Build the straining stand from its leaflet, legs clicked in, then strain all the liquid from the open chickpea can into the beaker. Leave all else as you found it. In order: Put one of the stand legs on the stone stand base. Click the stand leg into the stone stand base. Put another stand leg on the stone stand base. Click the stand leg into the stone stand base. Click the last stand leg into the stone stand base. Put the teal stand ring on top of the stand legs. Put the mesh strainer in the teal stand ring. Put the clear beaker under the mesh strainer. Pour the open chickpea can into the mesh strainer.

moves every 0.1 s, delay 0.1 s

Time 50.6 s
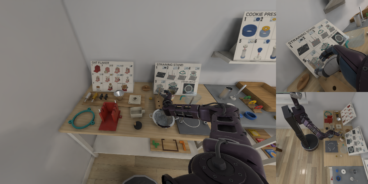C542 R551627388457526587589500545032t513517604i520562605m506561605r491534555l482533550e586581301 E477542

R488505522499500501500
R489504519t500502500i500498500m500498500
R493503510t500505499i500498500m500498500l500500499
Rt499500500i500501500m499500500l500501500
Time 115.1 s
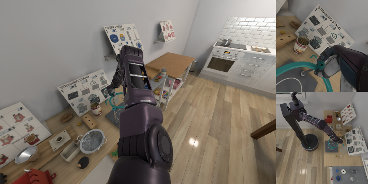C541 R447627390497600497418499557024t512514604i521547606m504556605r491536547l482535543e493535341 E423540

R501499498
hold
hold
R501499499500501499500
hold
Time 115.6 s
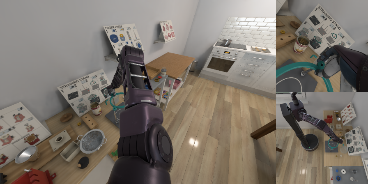C541 R447627390497600497418499557024t511514604i521547606m504556605r491536547l482535543e494535341 E423540

R500502497499501499500
R499507496498502498500
R499511496
R499511496499502498500
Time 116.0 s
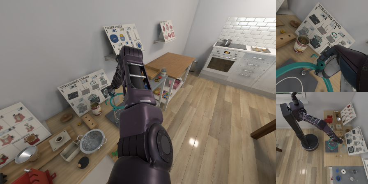C541 R447628390498600496419501558024t511514604i521547606m504556605r491536547l482535543e492535341 E423540

R500510497
R500508498
R501508499
R501507499
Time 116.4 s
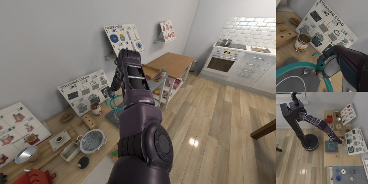C541 R447632389500600495420503560024t511514604i521547606m504556605r491536547l482535543e491538342 E423540

R501505498
hold
hold
hold
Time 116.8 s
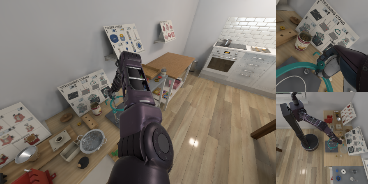C541 R447635389500600495420503560024t511515604i521547606m504556605r491536547l482535543e492540342 E423540

hold
hold
R500500497
hold
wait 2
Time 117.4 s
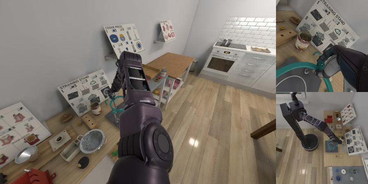C541 R447635389500600496420503560024t511515604i521547606m504556605r491536547l482535543e492540342 E423540

Rt502515497i498494498m501490497
Rt500504500i500499500m500498500
Rt500498500i500502500m500501500
Rt500497500i500504500m500503500
Rt500494499i499508499m500506499r500500501l500500501
Rt501490500i499524498m501514500r500499503
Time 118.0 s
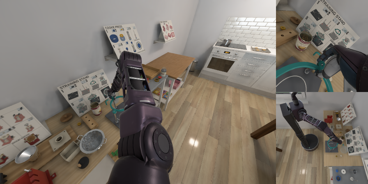C541 R447635389500600495420503560030t511512604i521550607m504559605r491536547l482535543e492540342 E423540

Rt501495500i499521498r500497504l500499503
Rt501501500i499513499m501505500r500499505l501498504
Rt501505500i499502500l501499505
Rr500500502
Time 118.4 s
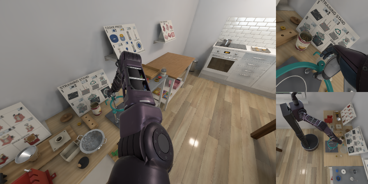C541 R447635389500600495420503560051t512507604i520571605m505570605r491534551l482533546e492540342 E423540

R500496498i500498500r500500502l500500503
R500485499
R496476497501500502500t500505500i500495500m500495500r500500502
R484477488506501505500i500495500r500500502
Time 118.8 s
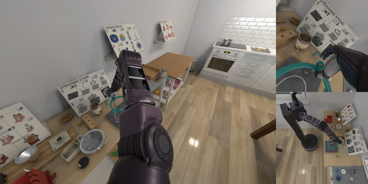C541 R447632389500600495420503560046t513510604i520569605m505569605r492534554l482533550e492539342 E423540

R472486477511500508500t500505500i500495500
R466497468514499510500t500504500i500495500m500496500
R466502467517498512500t500504500m500496500
R471503466518497512500t500504500i500499500m500498500r500500499
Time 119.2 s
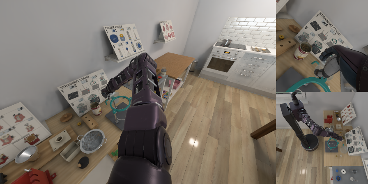C541 R437628381490599509420487559034t513516604i520562605m505563605r492534556l482533550e507544344 E423540

R477502464519496512500t500500501i500499500r500499500
R486503461519496512500t500504500i500497500m500498500r500500499e510529497
R494505456518496512500t500500501i500499500m500499500r500500501e514535494
R505508451517496512500t500500499e518538491
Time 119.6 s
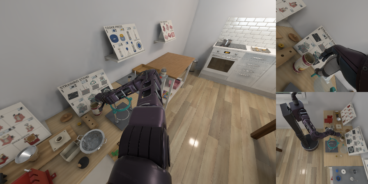C541 R429628369474591532422461549029t513519605i520560605m505561605r492534555l482533550e517562344 E423540

R512510445516496512500t500499500
R516513440513498511500
R518515439509500510500
R518517439506502509500r500500499
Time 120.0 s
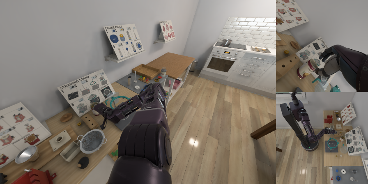C541 R432631349460579547428441537029t513518605i520560605m505561605r492534556l482533550e523578339 E423540

R518518440504503508500e518553466
R516519439501504507500e519555456
R515519439499504507500e521556444
R514518439498506507500e525557428
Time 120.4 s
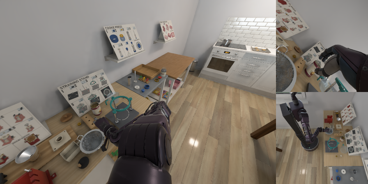C541 R438637327454572552437432537029t513518605i520560605m505561605r492534555l482533550e531599326 E423540

R513516440498507507500e522550420
R512515438496509506500e518542412
R509516440495510506500e509532417
R503519448494511505500e500523425
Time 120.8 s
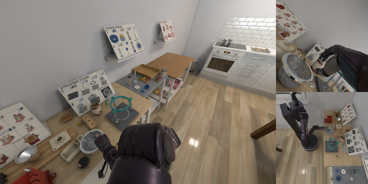C540 R443643305453570554447429546029t513518605i520560605m505561605r492534555l482533550e539619298 E423540

R497522461495510505500e492516442
R491522484496506503500e489510465
R489520501
R492513508
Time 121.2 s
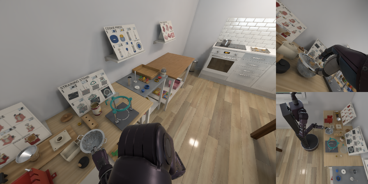C540 R442651293456570555456429555029t513518605i520560605m505561605r492534555l482533550e537626275 E423540

hold
hold
hold
hold
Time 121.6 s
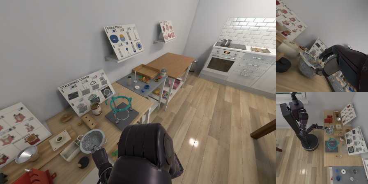C540 R441653295455571555456429556029t513518605i520560605m505561605r492534555l482533550e535627275 E423540

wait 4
R499500500
hold
hold
hold
R495507504
R490514510
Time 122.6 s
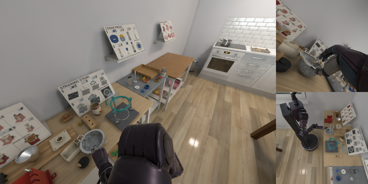C540 R441653295455571555456429556029t513518605i520560605m505561605r492534555l482533550e535627275 E423540

R487520514501501499500
R487520515t500501500m500499500
R489518512t500506499i500498500m500498500
R491513510t500503500i500497500m500497500
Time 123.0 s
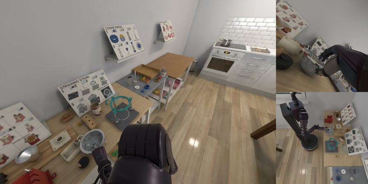C540 R436660300456571556456429555029t513519605i520560605m505560605r492534555l482533550e531628277 E423540

R495507505t500507499
R498503502t500499500i500501500m500501500
Ri500499500m500500501
Rt500503500i500496500m500496500
R499500499t500504500
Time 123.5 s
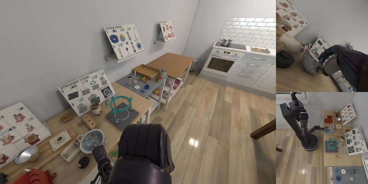C540 R435663302456571556456429555024t513522604i520558605m505559605r492534555l482533550e528629278 E423540

Ri500495500m500495500
Rt500503500i500495500m500495500
Rt500503500i500495500m500495500
Rt500503500i500495500m500495500
